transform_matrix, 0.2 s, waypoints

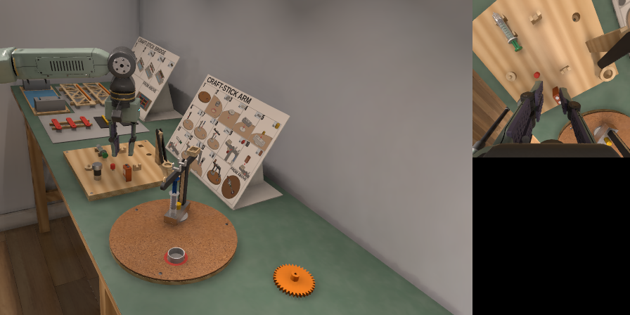R 670 124 84, 1 0 -100, 66 -75 0, 30. Base. Camera 82 -665 560, 74 51 -44, 61 -78 13
matrix: 0.748 0.664 0.013 0.670 0.664 -0.748 0.005 0.124 0.013 0.005 -1.000 0.084; gripper: 0.030
base: 0.000 0.000 0.000

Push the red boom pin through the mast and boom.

matrix: 0.718 0.696 0.004 0.663 0.696 -0.718 0.005 0.154 0.006 -0.001 -1.000 0.058
